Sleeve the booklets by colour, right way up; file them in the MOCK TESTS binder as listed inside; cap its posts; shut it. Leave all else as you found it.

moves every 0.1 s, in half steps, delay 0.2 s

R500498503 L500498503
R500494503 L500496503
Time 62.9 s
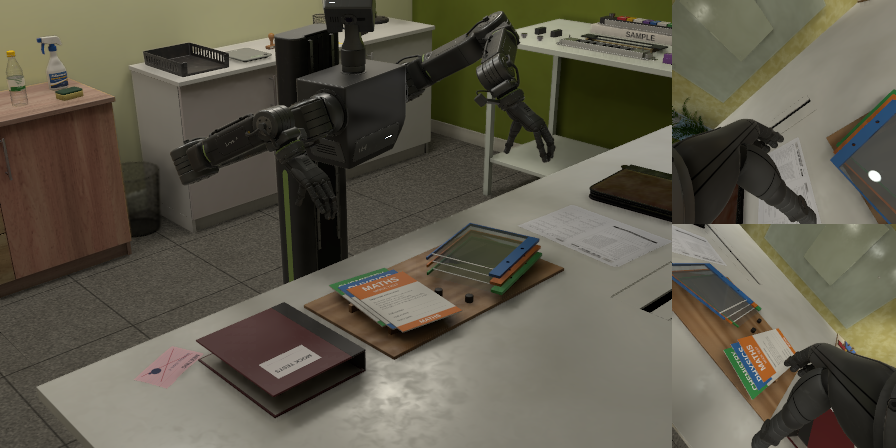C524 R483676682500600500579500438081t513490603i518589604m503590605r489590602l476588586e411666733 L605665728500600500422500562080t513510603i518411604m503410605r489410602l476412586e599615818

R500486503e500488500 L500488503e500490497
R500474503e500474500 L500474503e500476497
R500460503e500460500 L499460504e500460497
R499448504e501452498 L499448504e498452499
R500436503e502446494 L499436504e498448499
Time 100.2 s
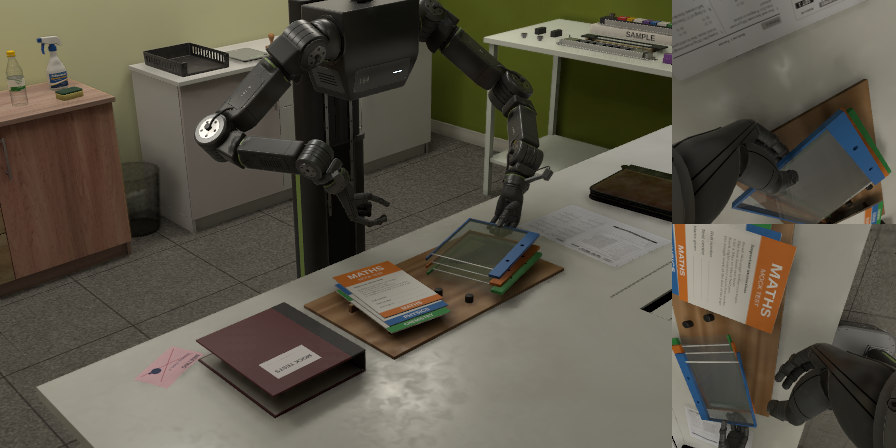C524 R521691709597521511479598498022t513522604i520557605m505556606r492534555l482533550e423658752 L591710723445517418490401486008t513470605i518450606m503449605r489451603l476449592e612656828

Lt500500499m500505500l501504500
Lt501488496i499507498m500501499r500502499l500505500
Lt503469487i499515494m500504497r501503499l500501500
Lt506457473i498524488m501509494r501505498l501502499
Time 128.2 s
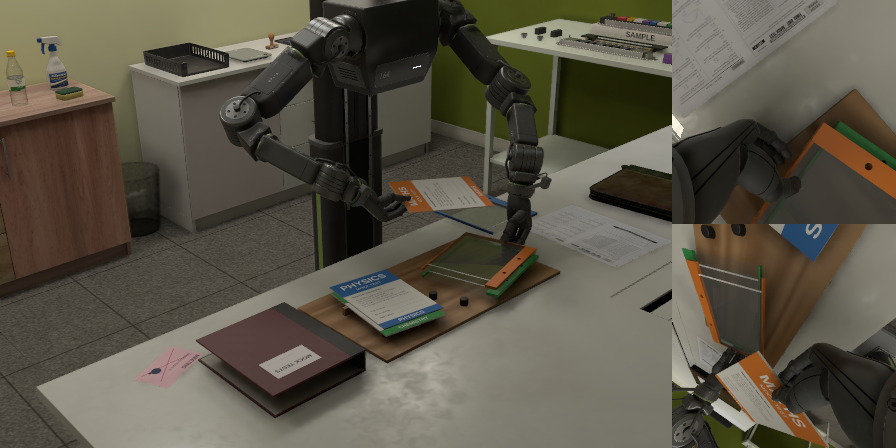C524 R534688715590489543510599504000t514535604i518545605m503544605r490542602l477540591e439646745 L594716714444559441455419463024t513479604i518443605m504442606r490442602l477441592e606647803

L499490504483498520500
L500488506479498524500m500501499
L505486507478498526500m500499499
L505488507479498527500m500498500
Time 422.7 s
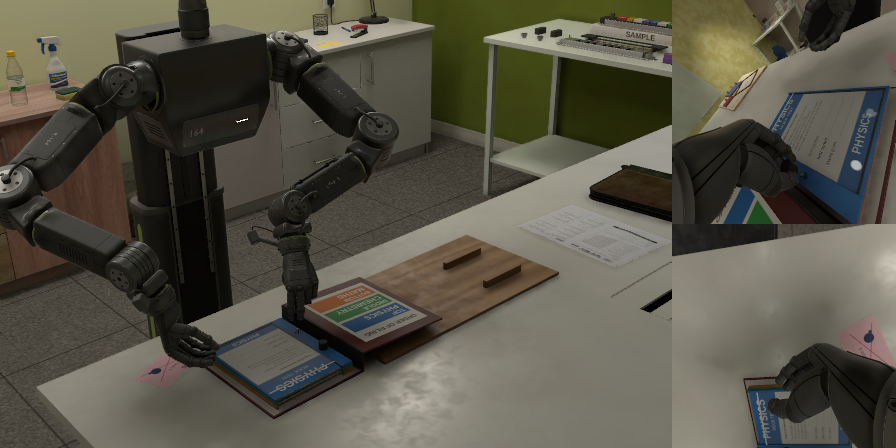C524 R440698573592538487463593505018t512524605i518554605m504555605r489555602l477557592e349640619 L474707623500600500479500598009t512472604i521452605m505449605r491464547l482465543e516646704

L500508503
L500516503
L499524502
L499524502
L499520502
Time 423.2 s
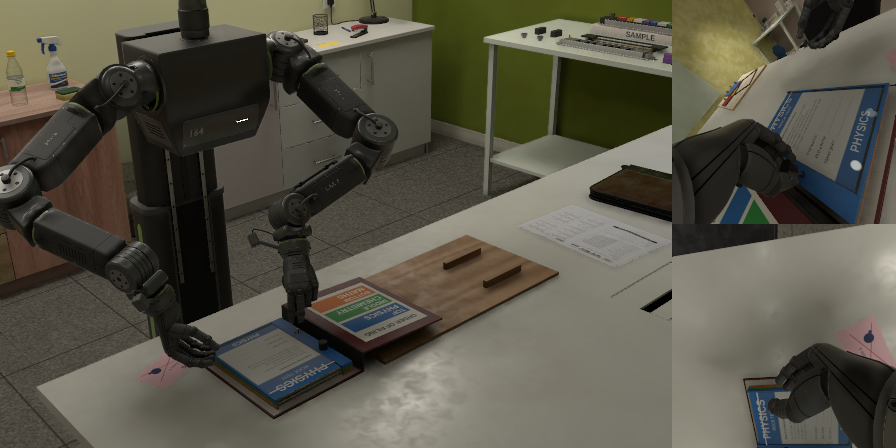C524 R440698573592538487463593505018t512524605i518554605m504555605r489555602l477557592e349640619 L474709623500600500479500598009t512472604i521452605m505449605r491464547l482465543e515647704

L500516503
L500512503
L500512503
hold
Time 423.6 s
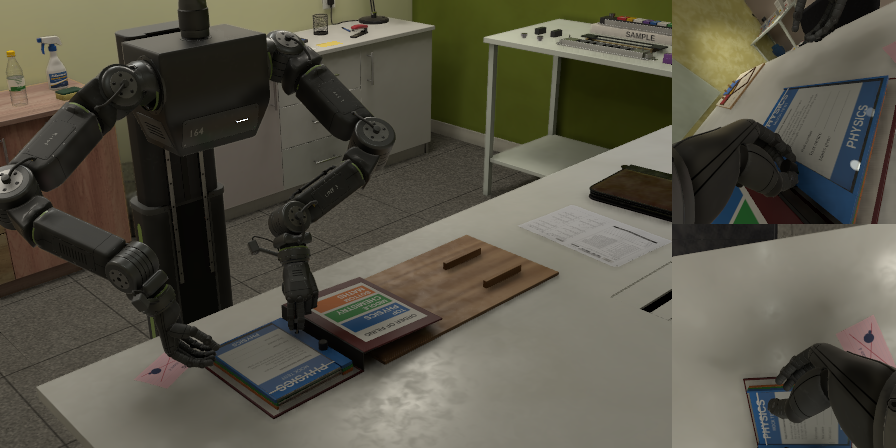C524 R439698573592538487463593505018t512524605i518554605m504555605r489555602l477557592e349640619 L474712623500600500479500598009t512472604i521452605m505449605r491464547l482465543e514649704

hold
hold
L502500504
L502496504
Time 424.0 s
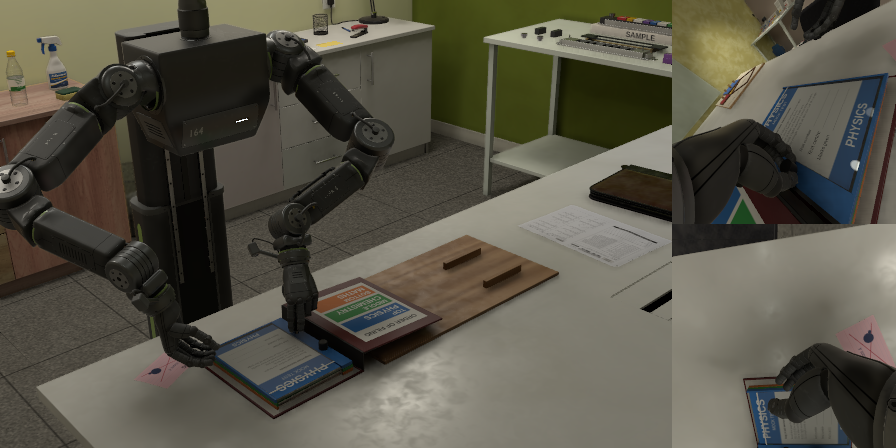C524 R439698573592538487463593505018t512524605i518554605m504555605r489555602l477557592e349640619 L473713623500600500479500598009t512472604i521452605m505450605r491464547l482465543e513649705

L500492503t503487497r500499500
L500488503
L503490500
L506494500
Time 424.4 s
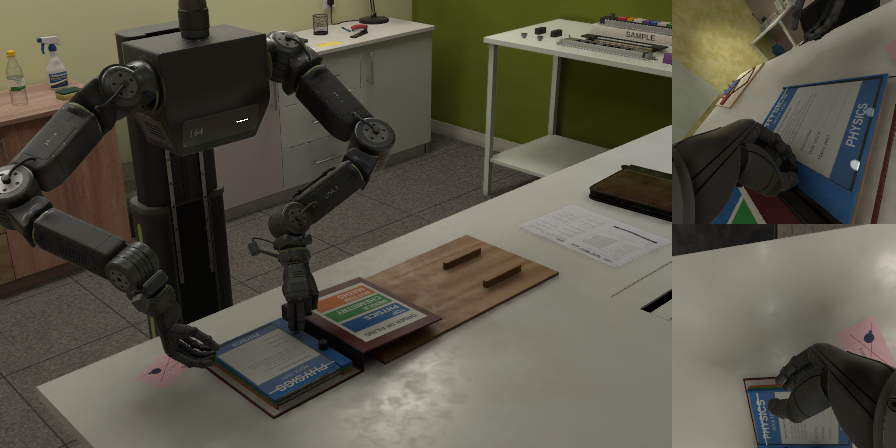C524 R440698573592538487463593505018t512524605i518554605m504555605r489555602l477557592e349640619 L473713623500600500479500598009t512473605i521452605m505449605r491464547l482465543e514649705

L504500498
L503506500
L500510503
L500510503
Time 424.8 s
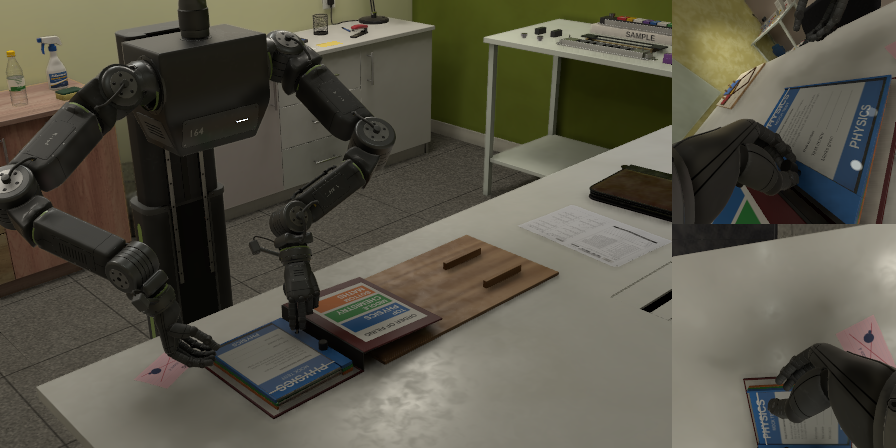C524 R440698573592538487463593505018t512524605i518554605m504555605r489555602l477557592e349640619 L474712623500600500479500598009t512472605i521452605m505450605r491464547l482465543e514649705

hold
hold
hold
hold
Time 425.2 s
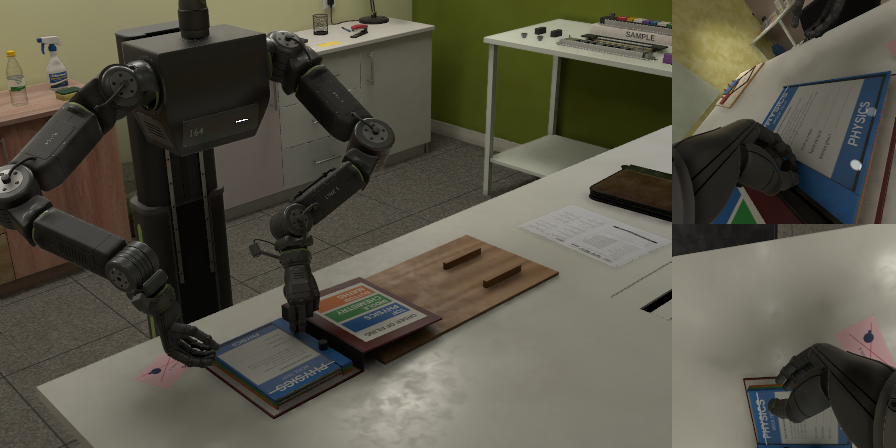C524 R439698573592538487463593505018t512524605i518554605m504555605r489555602l477557592e349640619 L474714623500600500479500598009t512473605i521452605m505450605r491464547l482465543e513649705

Lt502490497i498505498m500503499
Lt501496499i499502499m500501499
Lt500501500i500499500m500499500
Lt500501500m500498500
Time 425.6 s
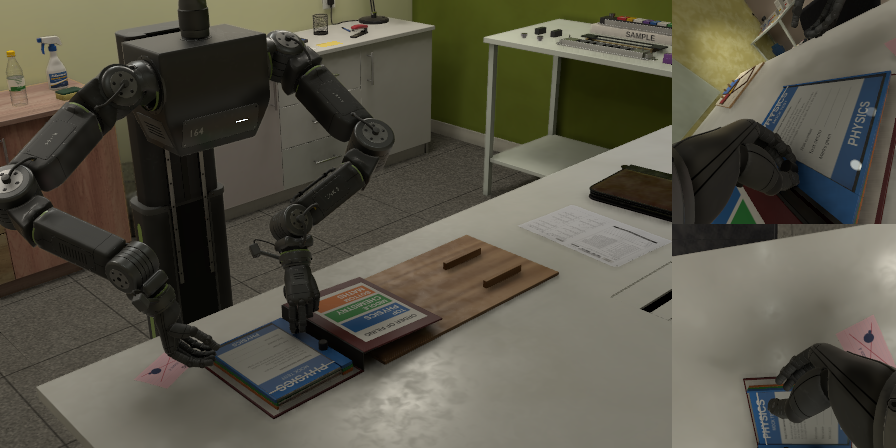C524 R440698573592538487463593505018t512524605i518554605m504555605r489555602l477557592e349640619 L474714623500600500479500598010t512473605i521452605m505450605r491464547l482465543e513649705

Lt500501500i500498500m500498500
Lt500502500i500498500m500497500
Lt500505499i500493500m500494500r500501501l500500501
Lt500506499i500492500m500494500l501502502
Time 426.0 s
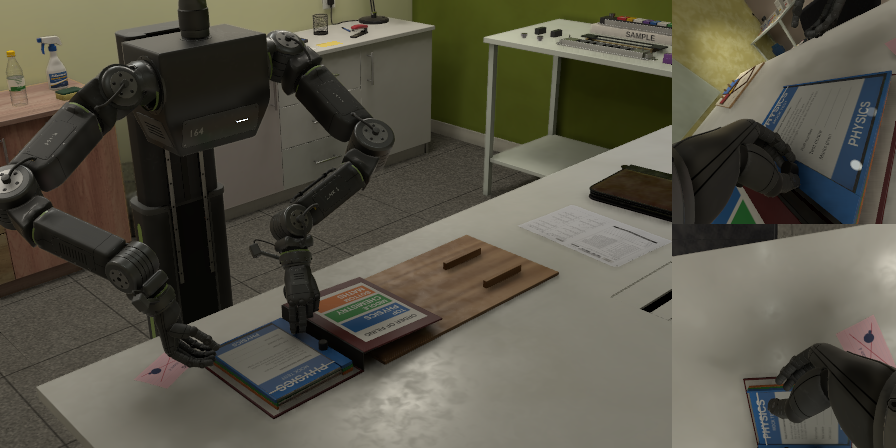C524 R440698573592538487463593505018t512524605i518554605m504555605r489555602l477557592e349640619 L474714623500600500479500598014t512476605i521450605m505448605r491464547l482465543e513649705

Lt500503499r500502505l500501504
Li499497500r500501503l500501503
L500496503r500501506
L500476503l500501504
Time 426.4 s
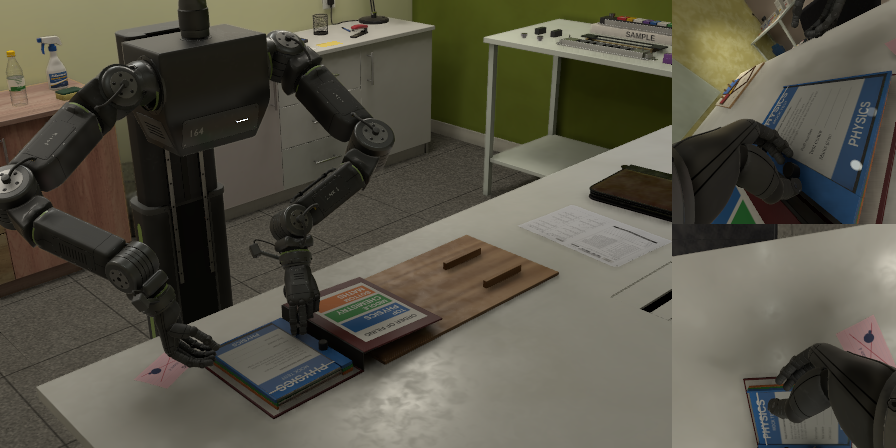C524 R440698573592538487463593505018t512524605i518554605m504555605r489555602l477557592e349640619 L474714623500600500479500598026t512481604i521442605m505442605r492466550l482467545e513649705

L500458500497502500500e514478496
L501466490484500497500
L501490480473500495500r500500501
L502510483476500495500
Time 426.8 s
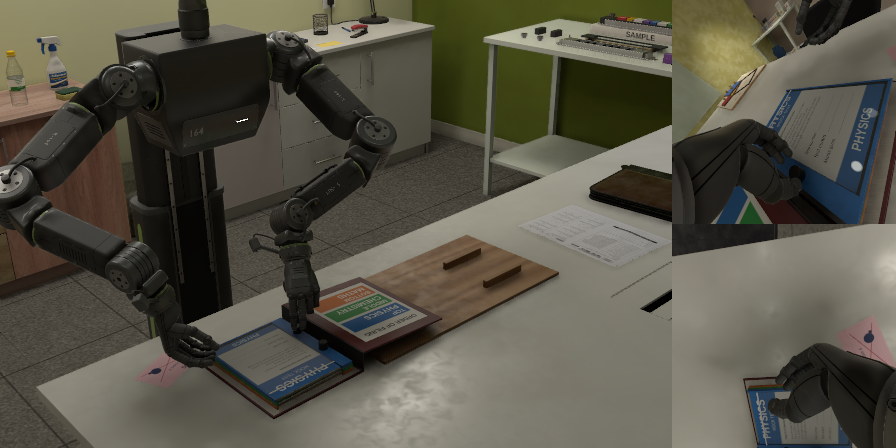C524 R440698573592538487463593505018t512524605i518554605m504555605r489555602l477557592e349640619 L474709622500600499480501598026t512480604i520442605m505441605r492466555l482468549e514648705

L501518490
L500520497
L499522502
L502528504
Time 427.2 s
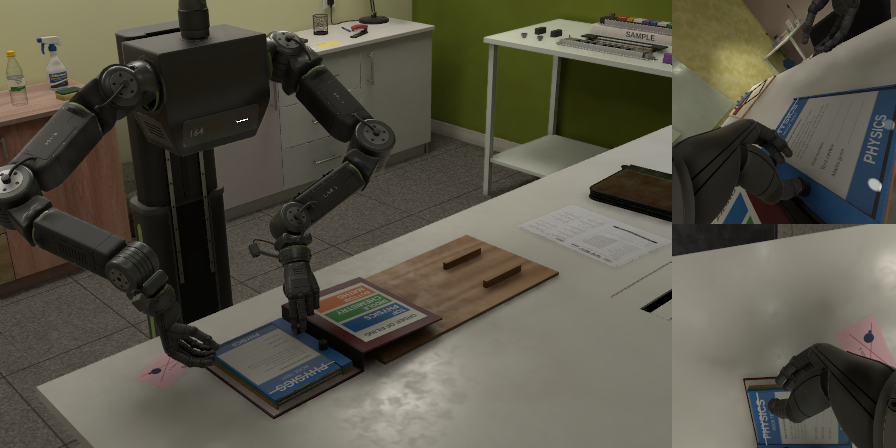C524 R440698573592538487463593505018t512524605i518554605m504555605r489555602l477557592e349640619 L474711619503599487480513597026t512481604i520442605m505441605r492466556l482468550e514650706

L503534503t501499501
hold
L504534498t502501502
Lt503502502
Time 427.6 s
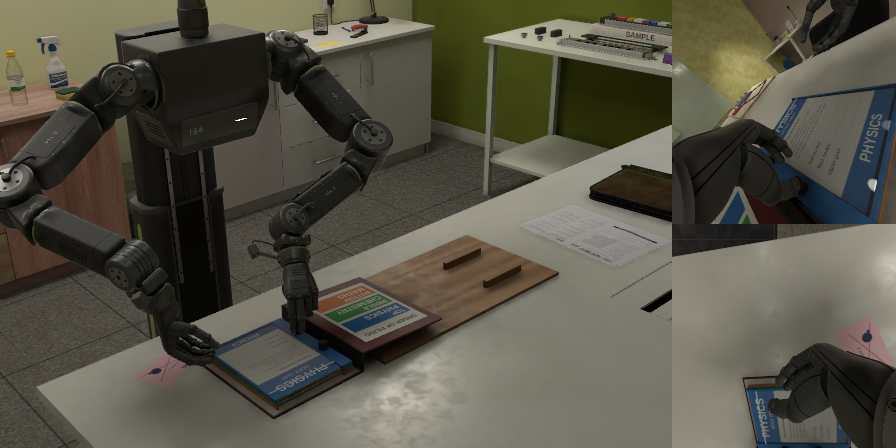C524 R439697574592537487463593505018t512524605i518554605m504555605r489555602l477557592e349640619 L474711619502599487480513597024t511478603i520442605m505441605r492466556l482468550e513651706

hold
Lt504503503
L507528498
L507502498t505504503e504498501
L505478497e513488501
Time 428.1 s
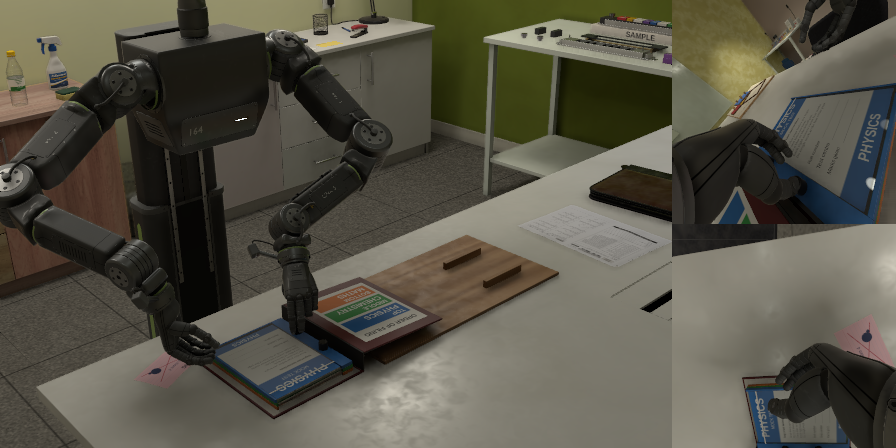C524 R439697574592537487463593505018t512524605i518554605m504555605r489555602l477557592e349640619 L474711619502599488480512597023t511478603i520442605m505441605r492466556l482468550e513651706

L503472497t504505502e511488499
L499476504498500499500t501502500e507490501
L497490519509500502500t498499499e505488497
L498504527520500504500t497498498
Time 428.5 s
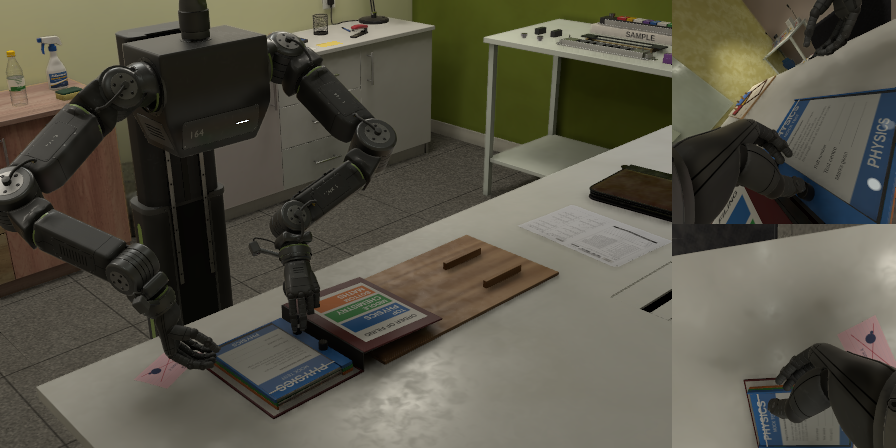C524 R440698572592538487463593506018t512524605i518554605m504555605r489555602l477557592e349640619 L475709618502599488480513597028t516482606i520442605m505441605r492466556l482468550e514650705

L499516523523500504500
L500524516516500503500
L501530508509500502500
L499530504
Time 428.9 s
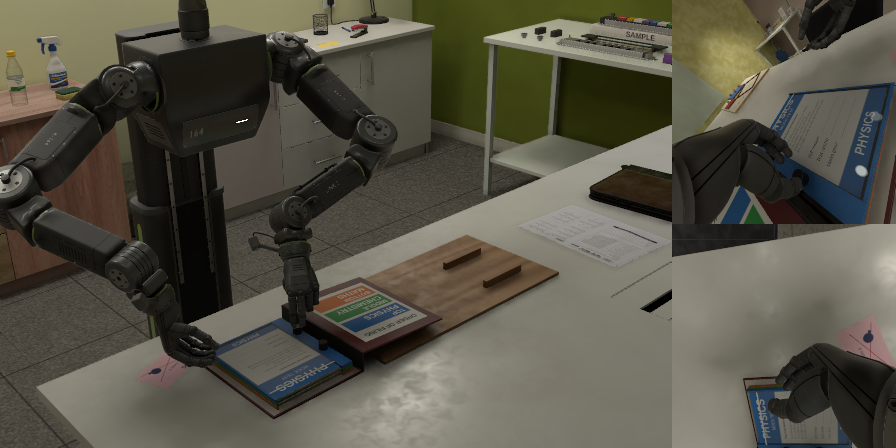C524 R439698573592538487463593505018t512524605i518554605m504555605r489555602l477557592e349640619 L474710622501600498480502598026t513480604i520442605m505441605r492466556l482468550e515648705

L499520504
hold
hold
Lt500498500i500503500m501502500
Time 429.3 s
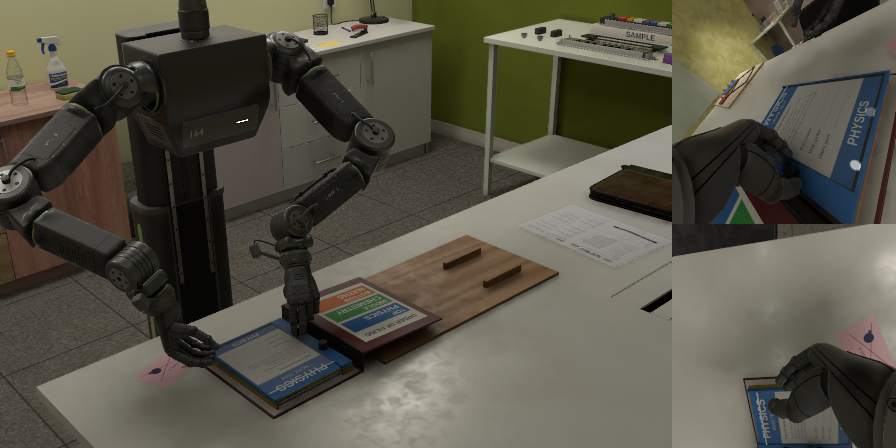C524 R440698573592538487463593505018t512524605i518554605m504555605r489555602l477557592e349640619 L474714623500600500480500598026t513480604i520442605m505441605r492466556l482468550e514649704

Lt500496500i500505500m501504500
Li500505500
Lt500496500i500505500m500504500
Lt500496500i500505500m500504500
Li500505500m500504500
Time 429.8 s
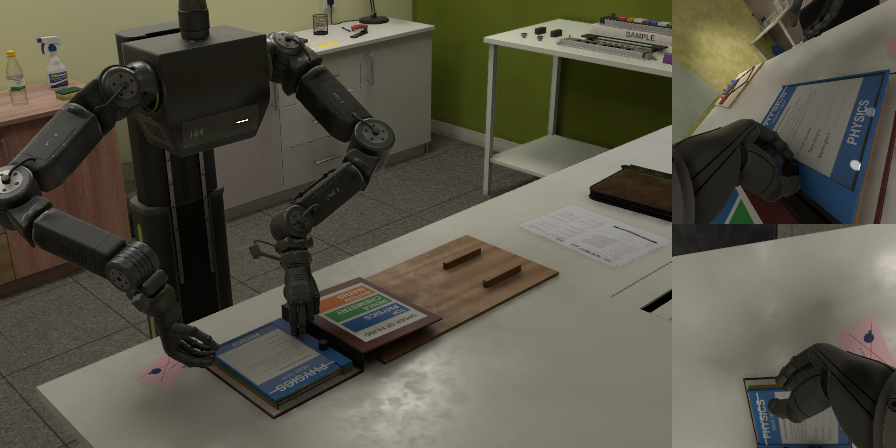C524 R440698573592538487463593505018t512524605i518554605m504555605r489555602l477557592e349640619 L474714623500600500480500598019t513477604i520446605m506445605r492466556l482468550e513649705

Lt500501500i500505500m500504500
Lt500499500i500501500m499500500
Lt500494498i499503498m499501499r500500499
L500500503t501488497i499504498m500503498r500500497l501499498
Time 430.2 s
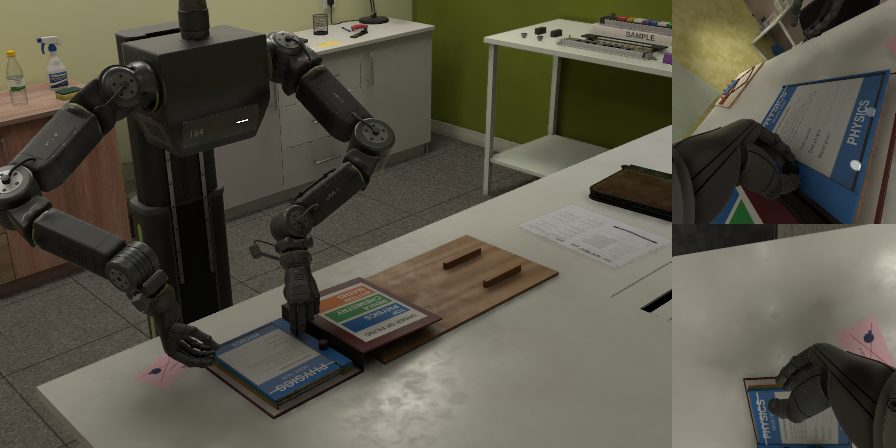C524 R439698573592538487463593505018t512524605i518554605m504555605r489555602l477557592e349640619 L474714623500600500480500598014t513476605i520451606m505449605r492466556l482468550e513649705

Lt501487496i499506498m500505498
L502494501t501489497l501499498
L502490501t501489497r500500498l501500498
L502488501r500500498
Lr500500498l500500498
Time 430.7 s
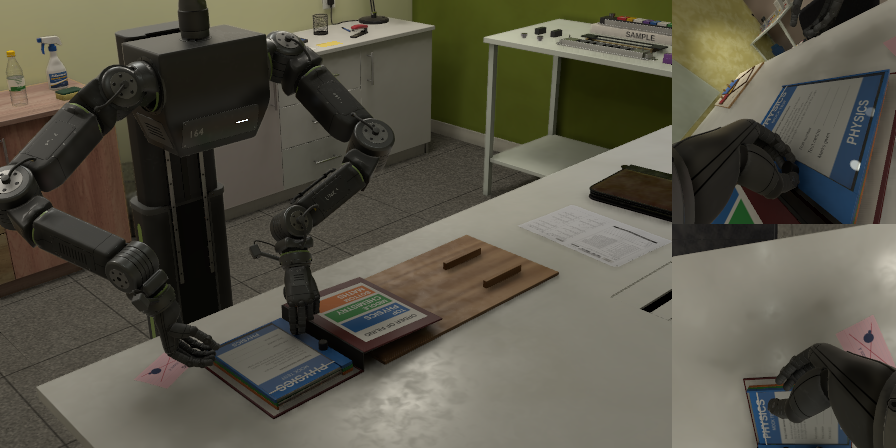C524 R439698573592538487463593505018t512524605i518554605m504555605r489555602l477557592e349640619 L474714623500600500480500598011t513474604i520451605m505449605r492466553l482467548e513649705

hold
Lr500500498l500500498
hold
L499496502t501492498i499505499m500504499
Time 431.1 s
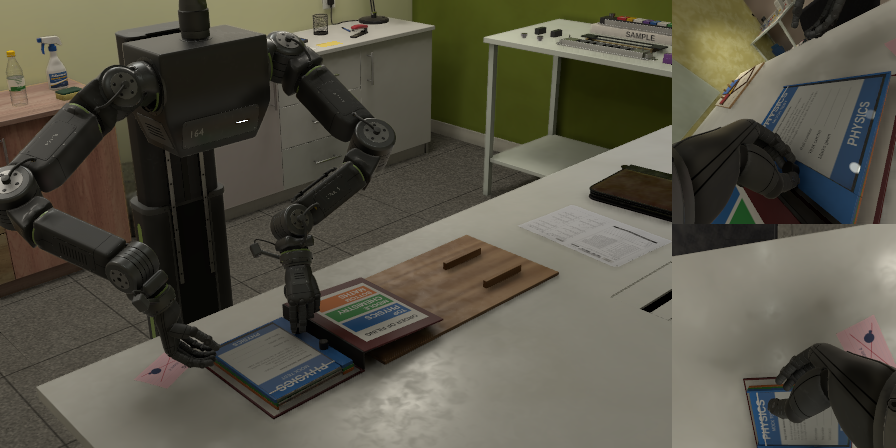C524 R440698573592538487463593505018t512524605i518554605m504555605r489555602l477557592e349640619 L474713623500600500480500598011t513474604i520451606m505449605r492466550l482467545e514649705

L499500502t500497499i500502499m500501499r500500501l500500501
L497504503t500501500i500499500m500499500
Lt500501500i500498500m500498500
L500500503t500501500i500497500m500498500
Lt500502500i500497500m500497500
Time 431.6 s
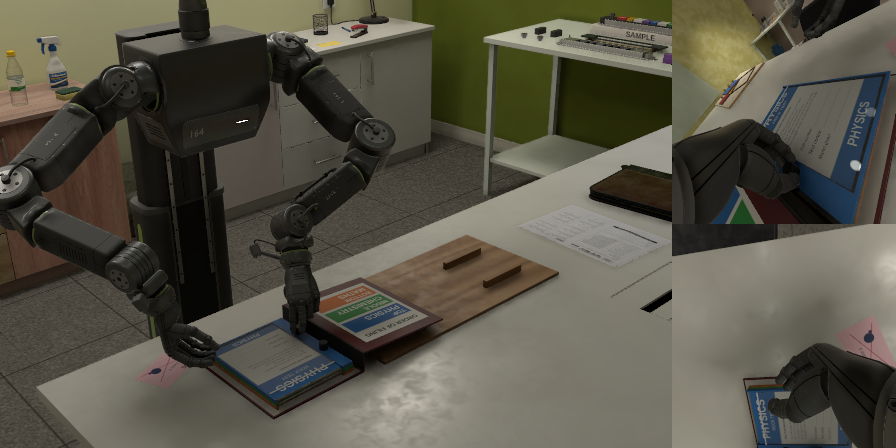C524 R440698573592538487463593505018t512524605i518554605m504555605r489555602l477557592e349640619 L474714623500600500480500598013t513475604i520451605m505448605r492466550l482467545e514649705

Lt500503500i500496500m500497500
Li500495500r500500501l500500501
Lt500501500r500500503
Ll500500502
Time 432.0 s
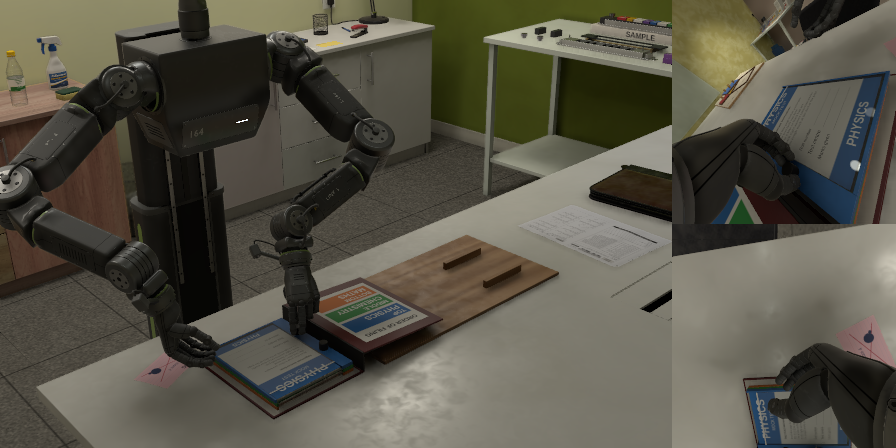C524 R439698573592538487463593505018t512524605i518554605m504555605r489555602l477557592e349640619 L474714623500600500480500598018t513477604i520447606m505445605r492466550l482467546e513649704

L500494503r500499503l500500502
L500470503r500500502l500500502
L500440503t500501500i499499500m500499500e518470494
L502420504497500500500r500500501l500500501e524462497
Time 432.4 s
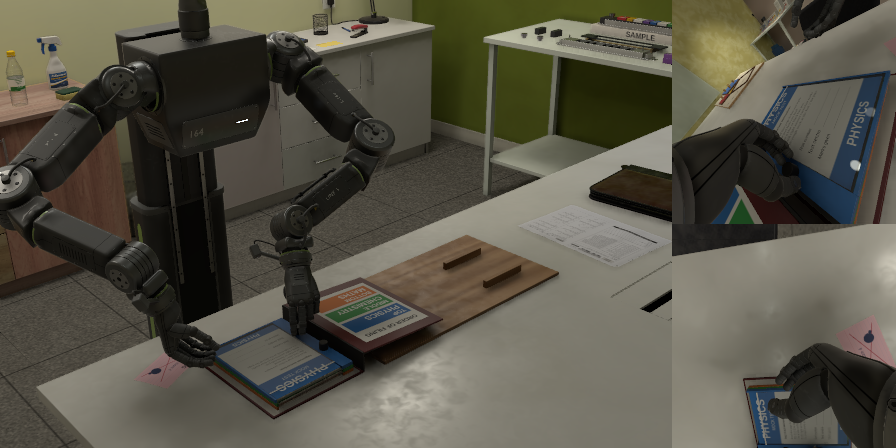C524 R440698573592538487463593505018t512524605i518554605m504555605r489555602l477557592e349640619 L474714623500600500480500598022t512478604i520443606m505444605r492466553l482467548e513649704

L503418505495502503500m500499500l501500501e529462504
L508430509487504512500
L515446513477508520500
L522460514468508525500
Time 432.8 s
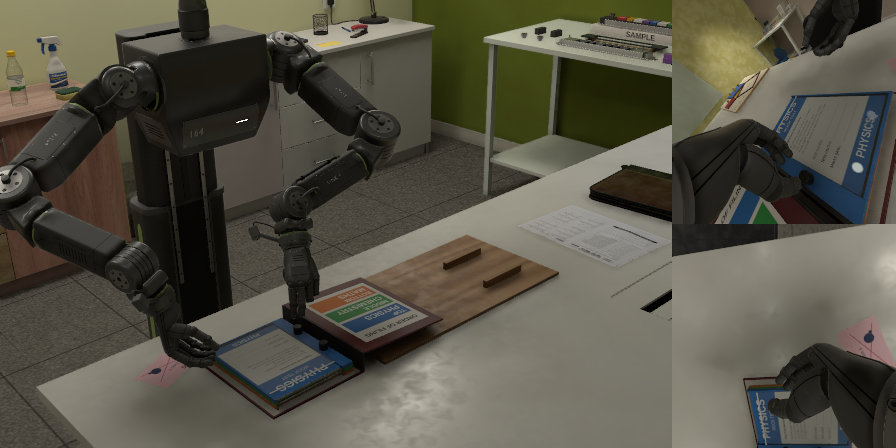C524 R439698573592538487463593505018t512524605i518554605m504555605r489555602l477557592e349640619 L474702623499600499480501598023t512479604i520442606m505443605r492466555l482467549e517644705

L527470518465508525500
L530476518463504524500
L533480520463500524500
L540480521462496520500
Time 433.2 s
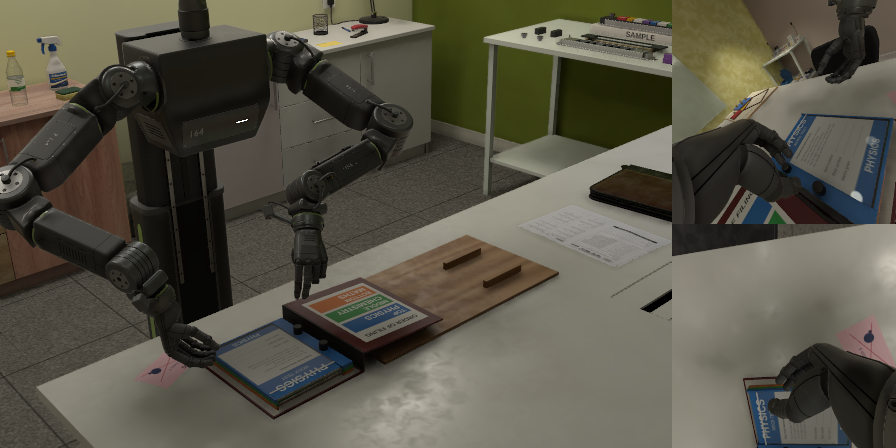C524 R440698573592538487463593505018t512524605i518554605m504555605r489555602l477557592e349640619 L477694624486597482483515597024t512479604i519442606m505443605r492466555l483467549e525644715

L546478524460492518500
L551480526460488516500
L557482529463484513500
L565484532464480508500
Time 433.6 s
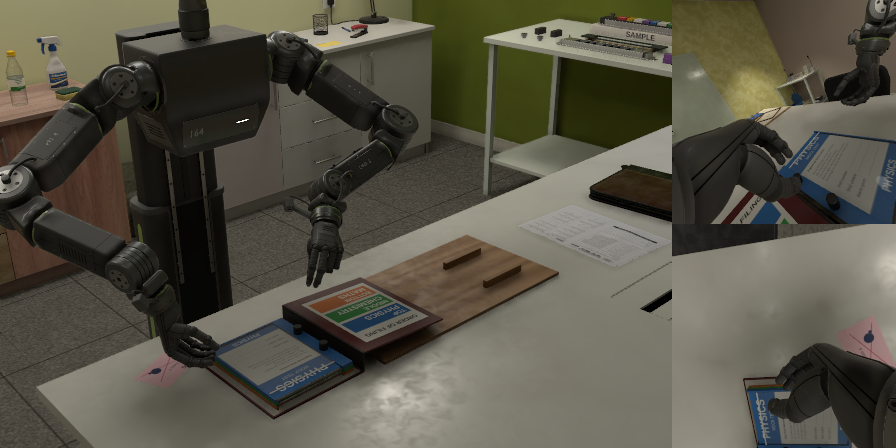C524 R439698573592538487463593505018t512524605i518554605m504555605r489555602l477557592e349640619 L484690626475589461479534591024t512479604i519442606m505443605r492466555l483467549e527650730

L569488536466476505500e463552585
L572492539469472499500e456552581
L575494542473468495500
L575496544477464490500
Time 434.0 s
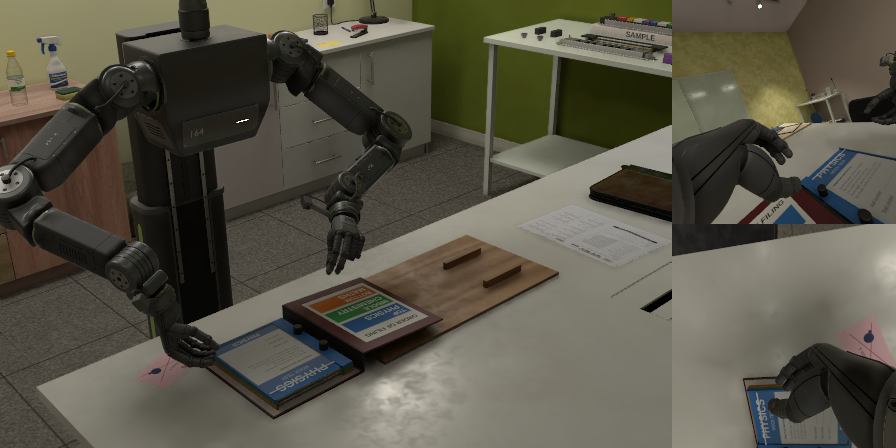C524 R440698573592538487463593505018t512524605i518554605m504555605r489555602l477557592e349640619 L494686631475576440467552579024t512479604i519442606m505443605r492466555l483467549e523658746

L577500548482462487500
L577504551488460484500
L576506553492460482500
L572506555497462479500e462518538
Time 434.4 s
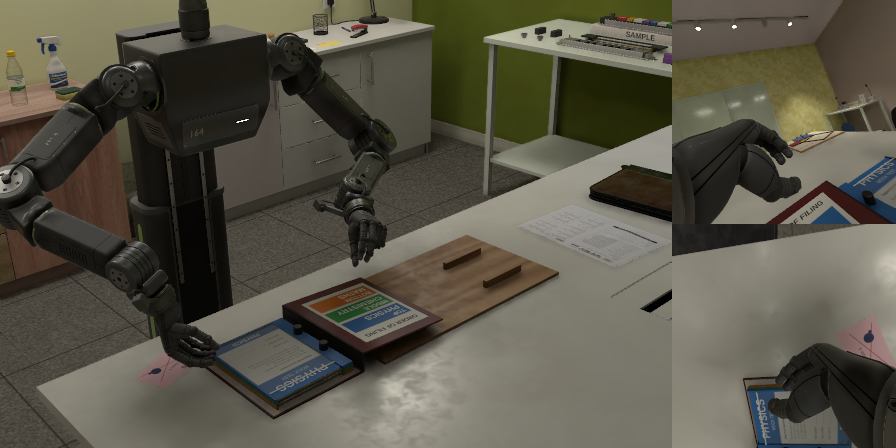C524 R440698573592538487463593505018t512524605i518554605m504555605r489555602l477557592e349640619 L508684638492567426456564563024t512479604i519442606m505443605r492466555l483467549e515666758

L568506556501464477500e473510535
L565508556505464476500e482504530
L564510558510464474500e485502527
L561510558512466474500e489498522
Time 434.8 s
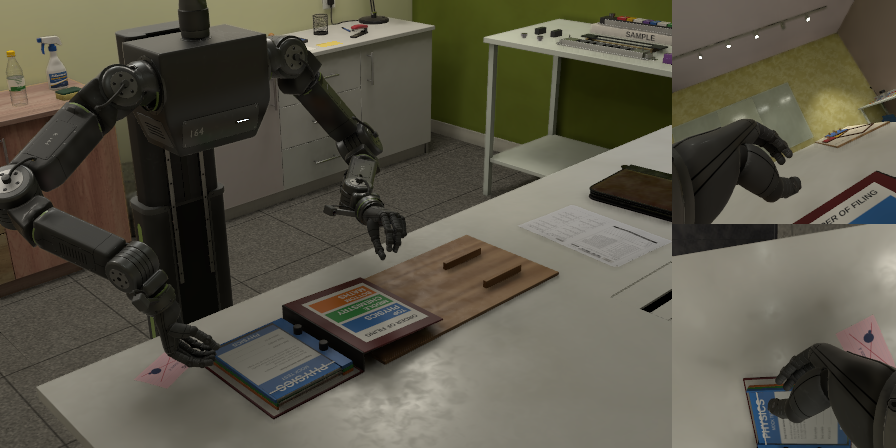C524 R440698573592538487463593505018t512524605i518554605m504555605r489555602l477557592e349640619 L522685647516564425451571551024t512479604i519442606m505443605r492466555l483467549e508670766

L555508556512468474500e491498519
L537506540510478482500
L519502521506488490500
hold
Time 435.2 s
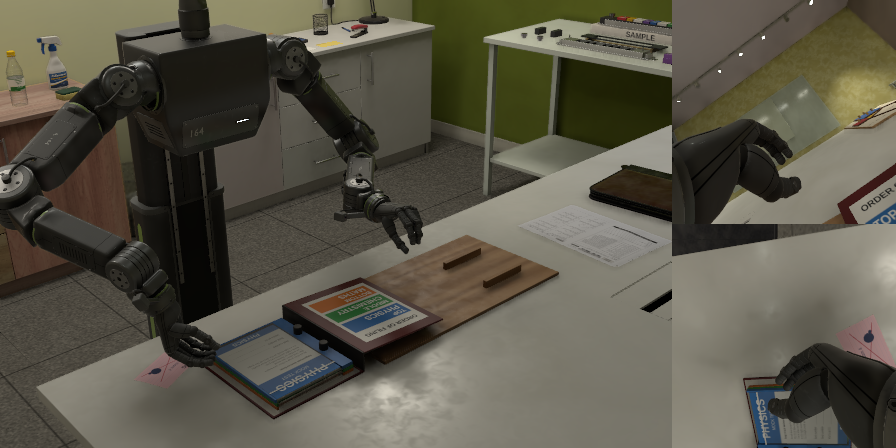C524 R440698573592538487463593505018t512524605i518554605m504555605r489555602l477557592e349640619 L533687657541564435453576545024t512479604i519442606m505443605r492466555l483467549e506670771

hold
hold
hold
L500500503
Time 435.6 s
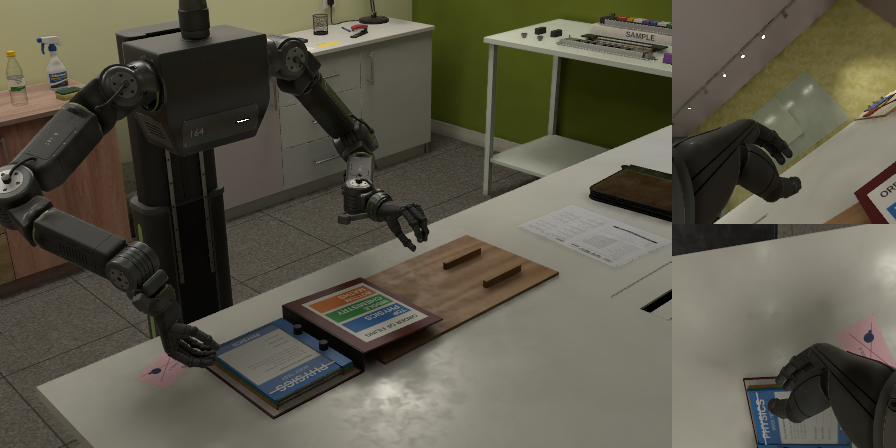C524 R440698573592538487463593505018t512524605i518554605m504555605r489555602l477557592e349640619 L536687659547564439454576545024t512479604i519442606m505443605r492466555l483467549e506670772

B498498500
B491492500
B480484501
B470476502
B463469502
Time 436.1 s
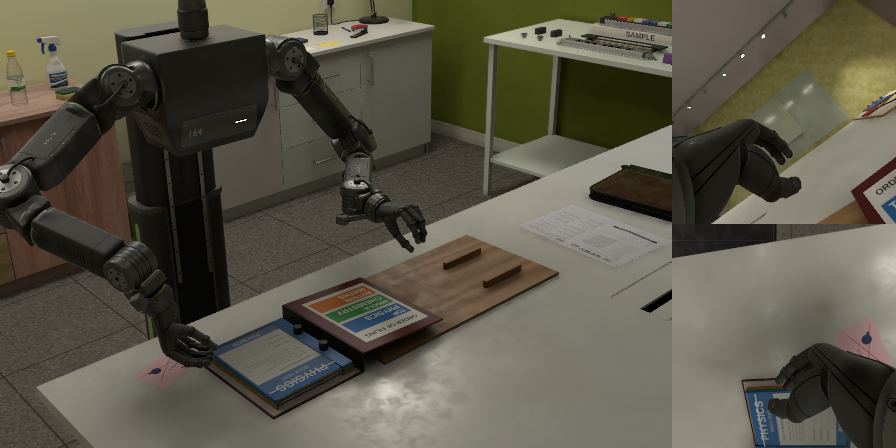C524 R437698573591538487462592505018t512524605i518554605m504555605r489555602l477557592e347640619 L534688660547564439454576545024t512479604i519442606m505443605r492466555l483467549e503669772

B457464501
B454461502
B453461502
B454462502
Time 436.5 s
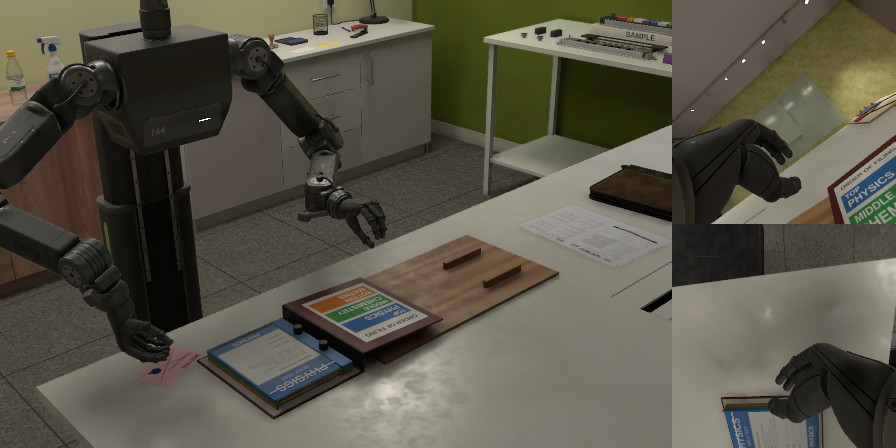C524 R415698578592538487463593505018t512524605i518554605m504555605r489555602l477557592e327640622 L511687664547564439454577545024t512479604i519442606m505443605r492466555l483467549e483669777

L502500501 B457465502
B463469502
B471476501
B481484500
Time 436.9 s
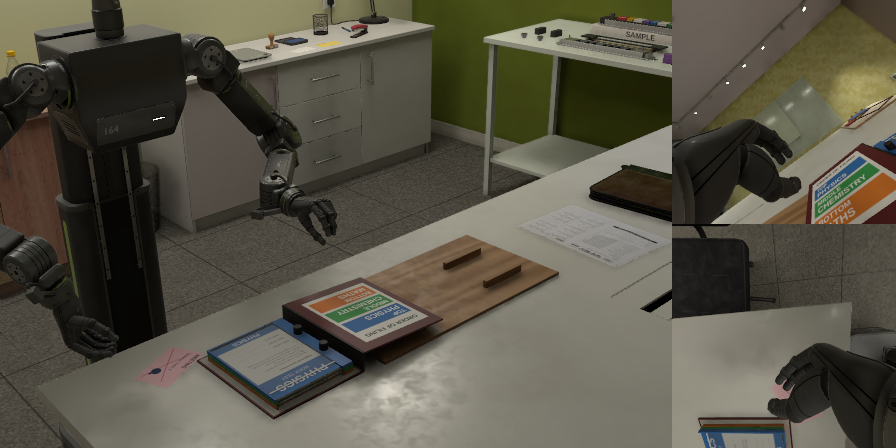C524 R391698582592537488463593505018t512524605i518554605m504555605r489555602l477557592e302640626 L486687669548564440454577545024t512479604i519442606m505443605r492466555l483467549e457670781

B491492500
hold
hold
hold
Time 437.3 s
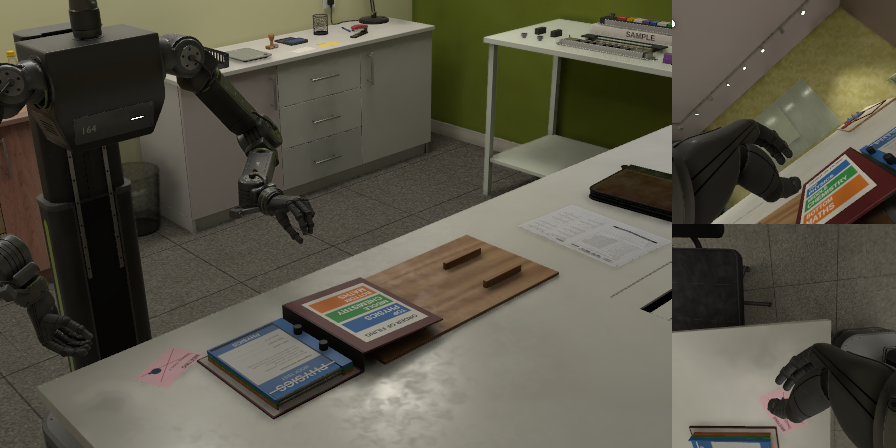C524 R381698583592537488463593505018t512524605i518554605m504555605r489555602l477557592e291640628 L477687671548564440454577544024t512479604i519442606m505443605r492466555l483467549e445670783

hold
hold
hold
hold
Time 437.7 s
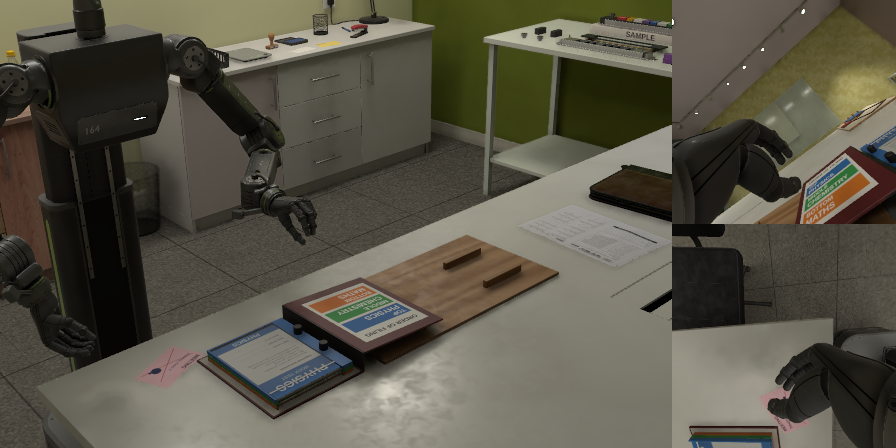C524 R382698583592538488463593505018t512524605i518554605m504555605r489555602l477557592e291640628 L478687671548564440453576545024t512479604i519442606m505443605r492466555l483467549e445670783

hold
hold
hold
L504534498
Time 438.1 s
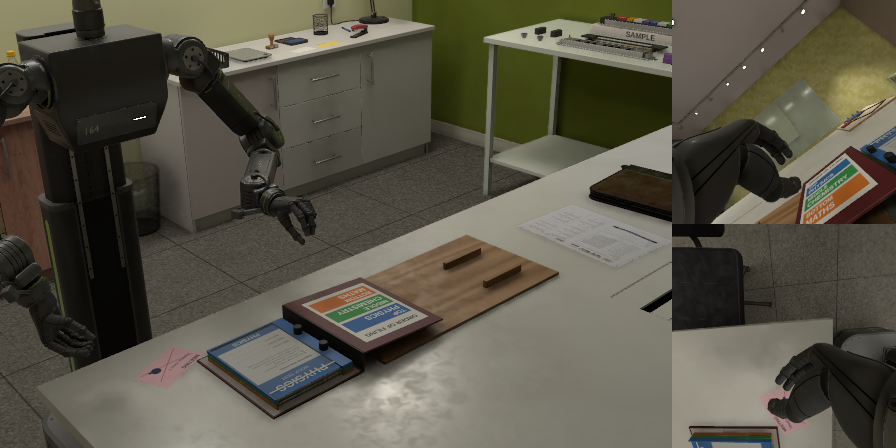C524 R382698583592538488463593505018t512524605i518554605m504555605r489555602l477557592e291640628 L478687671548564440453576545024t512479604i519442606m505443605r492466555l483467549e445670783

L511572494
L516598490e470528471
L516604490e475526465
L516600490498502499500e482522460
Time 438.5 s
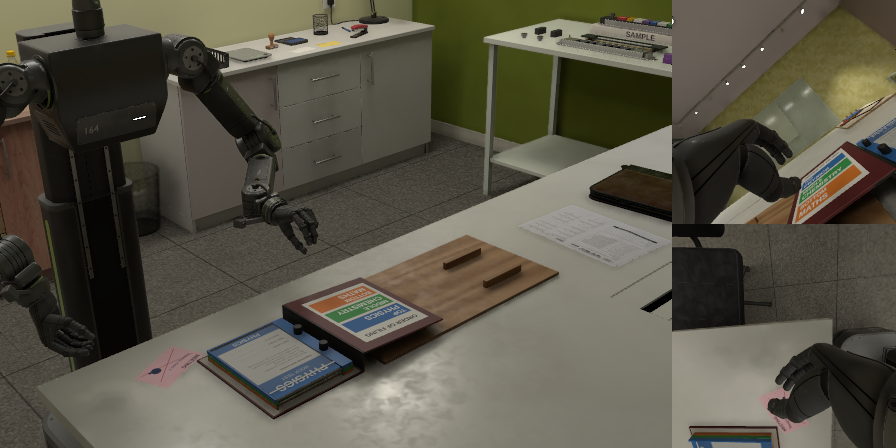C524 R382698583592538488463593505018t512524605i518554605m504555605r489555602l477557592e291640628 L479695670548564440453577544024t512479604i519442606m505443605r492466555l483467549e443671782

L518592489e488518455
L523568480
L531542471
L536518462
